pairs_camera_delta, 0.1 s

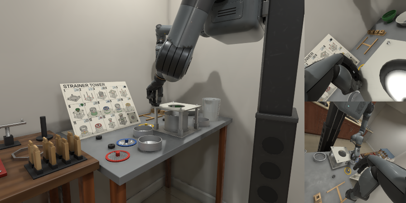R 70 -289 1270, 0 99 15, -15 15 -98, 63, tips 17 7 124, 27 86 125, 6 86 125, -13 40 67. L 20 9 966, -1 99 12, 56 10 -83, 22, tips 17 -27 123, 25 -66 124, 6 -65 123, -13 -40 64. Base. Camera 312, 0 -99 -15

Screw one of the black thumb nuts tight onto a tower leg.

R: position x=-1 y=+0 z=+0 rotation rx=+0.0 ry=+0.0 rz=-0.1 grip=-1 thumb thumb_x=+0 thumb_y=+0 thumb_z=+0 index index_x=+0 index_y=+0 index_z=+0 middle middle_x=+0 middle_y=+0 middle_z=+0 ring ring_x=+0 ring_y=+0 ring_z=+0 | L: position x=-3 y=+1 z=-1 rotation rx=+0.0 ry=+24.2 rz=+3.3 grip=-16 thumb thumb_x=+1 thumb_y=-16 thumb_z=-5 index index_x=-1 index_y=+7 index_z=-2 middle middle_x=+0 middle_y=+5 middle_z=-2 ring ring_x=+0 ring_y=+0 ring_z=-3 | base forward=+0 left=+0 turn_left=+0.0
